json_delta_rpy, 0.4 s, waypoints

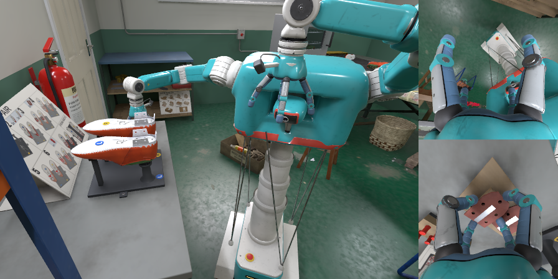R 89 -656 28, 0 0 -100, 86 51 0, 49, tips 0 -32 122, 40 0 123, 0 30 122, -40 0 123. L 350 -56 326, 0 0 -100, 0 -100 0, 126, tips 0 73 123, 73 0 123, 0 -73 123, -73 0 123. Base. Camera 906 -83 535, -83 -23 -51, -28 96 2

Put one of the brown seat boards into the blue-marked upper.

{"right": {"position": {"x": 0.0, "y": 0.0, "z": 40.0}, "grip": 0.36, "thumb": {"thumb_x": 0.0, "thumb_y": 1.2, "thumb_z": -0.5}, "index": {"index_x": -10.6, "index_y": 0.0, "index_z": -1.6}, "middle": {"middle_x": 0.0, "middle_y": -1.9, "middle_z": -0.6}, "ring": {"ring_x": 9.7, "ring_y": 0.0, "ring_z": -1.9}}, "left": {"position": {"x": -0.7, "y": 0.1, "z": -0.8}}, "base": {"forward": -0.4, "left": 0.0, "turn_left": 0.0}}
